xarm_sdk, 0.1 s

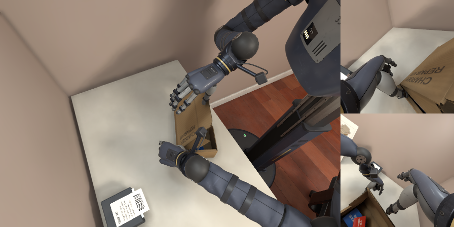R 444 100 290, 30 17 -94, 81 47 35, 96, tips 14 -10 123, 21 101 126, 4 106 125, -12 107 122, -28 103 103. L 499 160 89, -16 -41 -90, -94 33 2, 58, tips 16 4 124, 15 -96 125, 6 -44 74, -10 -40 66, -21 -39 60. Base. Camera 511 423 776, 0 -52 -85, -100 1 0
right.set_servo_cartesian([444.5, 99.7, 290.0, 159.7, 0.1, 120.3])
right.set_gripper_position(850)
right.move_thumb(13.7, -9.9, 123.4)
right.move_index(20.8, 101.3, 125.6)
right.move_middle(3.9, 106.5, 125.3)
right.move_ring(-12.4, 106.5, 121.7)
right.move_little(-28.0, 102.5, 103.3)
left.set_servo_cartesian([498.9, 160.1, 88.7, 178.9, -26.2, -109.0])
left.set_gripper_position(516)
left.move_thumb(15.9, 3.6, 124.5)
left.move_index(15.0, -95.7, 125.2)
left.move_middle(6.2, -43.6, 74.0)
left.move_ring(-9.8, -40.1, 66.2)
left.move_little(-21.4, -39.0, 59.9)
base.move(0.0, 0.0, 0.0)

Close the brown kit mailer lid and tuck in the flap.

right.set_servo_cartesian([416.4, 98.8, 273.6, 159.7, 0.1, 120.3])
right.set_gripper_position(846)
right.move_thumb(15.9, -14.1, 122.5)
right.move_index(20.5, 105.8, 124.2)
right.move_middle(3.8, 106.4, 124.8)
right.move_ring(-12.6, 106.9, 121.5)
right.move_little(-28.3, 104.6, 102.7)
left.set_servo_cartesian([496.5, 158.9, 80.8, 179.6, -25.9, -110.6])
left.set_gripper_position(379)
left.move_thumb(10.0, -3.4, 124.5)
left.move_middle(6.2, -43.6, 74.1)
left.move_ring(-9.8, -40.1, 66.3)
left.move_little(-21.1, -39.0, 60.0)
base.move(-0.2, 0.0, 0.0)
